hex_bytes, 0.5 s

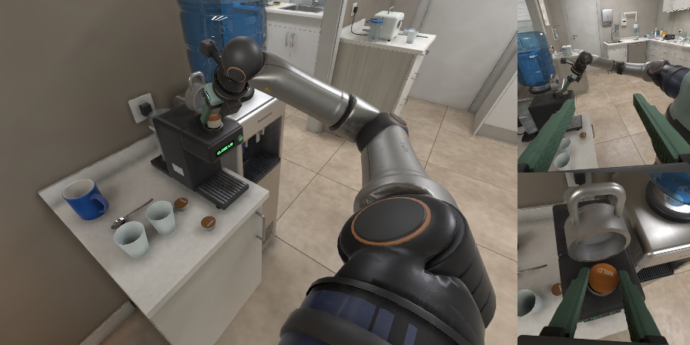R -112 296 544, -37 75 55, 82 0 57, 39. L -311 78 52, 74 16 65, 66 -1 -75, 80. Camera 1371, 0 66 75, 100 0 0

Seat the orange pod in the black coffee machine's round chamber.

7B57F58938008008008AA800800800800800800000
